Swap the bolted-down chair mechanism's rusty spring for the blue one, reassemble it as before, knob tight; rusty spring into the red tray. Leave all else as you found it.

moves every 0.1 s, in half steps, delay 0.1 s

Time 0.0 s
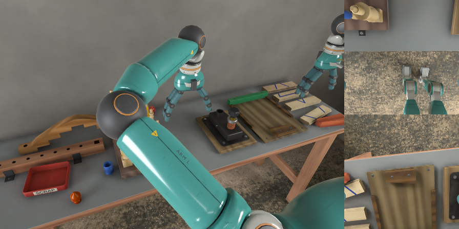C538 R638612437500600501405500470126t500425646i512574647m488574647e692570387 L515612399500600499595500530126t500575645i512426647m488426647e479566336

hold
B504502498
B514506493
B526511486
B539515480
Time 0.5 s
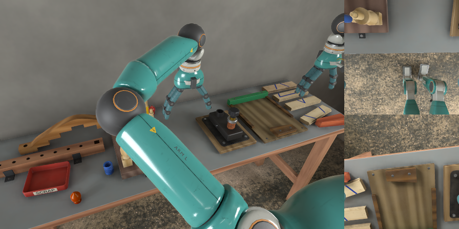C538 R638612440499600501404500472126t500425646i512574647m488574647e690570389 L514611405500600500596500528126t500575645i512426647m488426647e476566343

B548519476
B554521473
B556522471
B554521472
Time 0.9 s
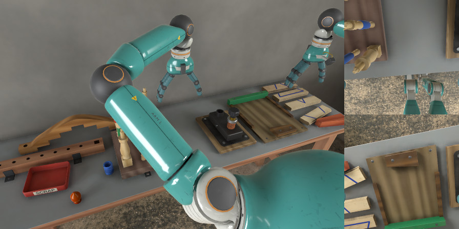C538 R634612457500600501402500480126t500425646i512574647m488574647e683570401 L508612432500600499598500520126t500575645i512426647m488426647e465566372

B549519474
B541515479
B530512484
B517507491
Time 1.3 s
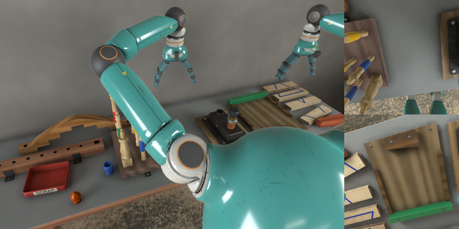C538 R633613470500600500401500486126t500425646i512574647m488574647e677570411 L505612454500600499599500513126t500575645i512426647m488426647e459566397

hold
hold
hold
hold
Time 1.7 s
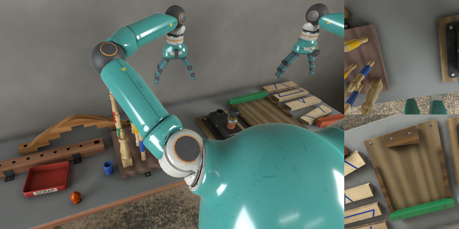C538 R633612470500600501401500487126t500425646i512574647m488574647e677570412 L505612454500600499599500513126t500575645i512426647m488426647e459566398

hold
hold
hold
R484502494t500502500i500498500m500498500 L510500483500494500500t500497500i500503500m500503500
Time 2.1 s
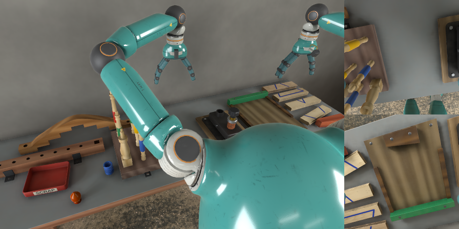C538 R633612470500600501401500487126t500425646i512574647m488574647e677570412 L505612455500600499599500513126t500575645i512426647m488426647e459566398

R462508486500498500500t500511500i500489500m500489500 L519500464500488500500t500489500i500511500m500511500
R429512476500494500500t500512500i500488500m500488500 L534498436502478499500t500488500i500512500m500512500
R404516467500494500500t500511499i500489499m500489499 L544498419502472499500t500489500i500511500m500511500
R391518461500494500500t500508499i500490499m500490499 L538498430500476500500t500492500i500511500m500511500
